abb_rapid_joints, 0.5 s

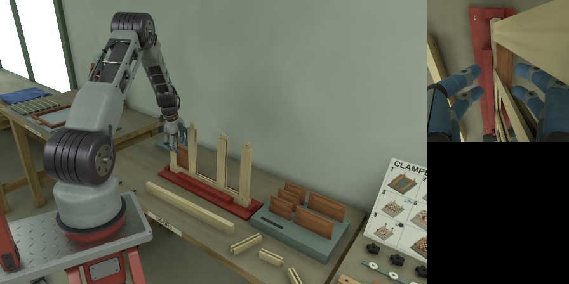R joints 39 50 97 -15 23 40, 633 -427 196, 8 -20 -98, 40 -89 22, 45, tips 18 -30 147, 18 31 147, -18 30 147, -18 -30 146. Torso joints 587. Base. Camera -582 21 872, 79 -41 -45, -45 -89 1
MoveAbsJ [39.5,49.7,96.6,-15.5,23.5,39.9], vmax, fine, tool0;
g_MoveTo 45.0;
Set_thumb [17.9,-30.0,146.8];
Set_index [18.4,31.0,146.6];
Set_middle [-18.4,30.2,146.8];
Set_ring [-18.4,-30.2,146.5];
Set_torso [586.6];
Set_base [0.0,0.0,0.0];

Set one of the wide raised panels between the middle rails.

MoveAbsJ [44.3,41.8,112.4,-17.7,17.8,37.8], vmax, fine, tool0;
g_MoveTo 45.4;
Set_thumb [17.9,-30.2,146.8];
Set_index [18.4,30.8,146.6];
Set_middle [-18.4,30.3,146.7];
Set_ring [-18.4,-29.8,147.0];
Set_base [0.1,0.0,0.0];
